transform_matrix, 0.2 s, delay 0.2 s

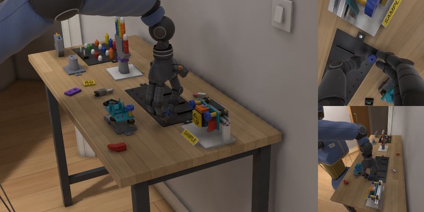R 752 -204 43, 0 0 -100, -79 -61 0, 28, tips 0 -26 177, 15 25 178, -15 25 178. Base. Camera 449 -1667 759, 17 89 -42, 98 -21 -5
matrix: 0.608 -0.794 0.005 0.752 -0.794 -0.608 0.001 -0.204 0.002 -0.004 -1.000 0.043; gripper: 0.028; thumb: 0.000 -0.026 0.177; index: 0.015 0.025 0.178; middle: -0.015 0.025 0.178
base: 0.000 0.000 0.000

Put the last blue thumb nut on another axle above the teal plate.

matrix: 0.608 -0.794 0.005 0.752 -0.794 -0.608 0.001 -0.204 0.002 -0.004 -1.000 0.042; gripper: 0.019; thumb: 0.000 -0.021 0.177; index: 0.015 0.020 0.178; middle: -0.015 0.021 0.178
